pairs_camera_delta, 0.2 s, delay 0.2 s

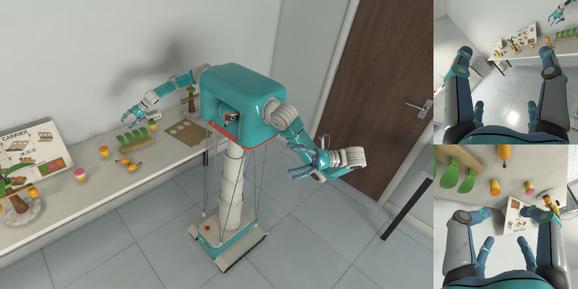R -521 -134 1531, -72 62 30, -50 -17 -85, 65, tips 0 -39 123, 40 0 123, 0 39 123, -40 0 123. L 277 58 948, -99 5 12, 4 -78 62, 126, tips 0 73 123, 73 0 123, 0 -73 123, -73 0 123. Base. Camera 1163, 2 -77 -64

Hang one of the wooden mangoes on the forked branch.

R: position x=+0 y=+80 z=-9 rotation rx=+17.3 ry=-5.4 rz=-24.7 grip=+1 thumb thumb_x=+0 thumb_y=+0 thumb_z=+0 index index_x=+0 index_y=+0 index_z=+0 middle middle_x=+0 middle_y=+0 middle_z=+0 ring ring_x=+0 ring_y=+0 ring_z=+0 | L: position x=+0 y=+0 z=+0 | base forward=+0 left=+0 turn_left=+0.0
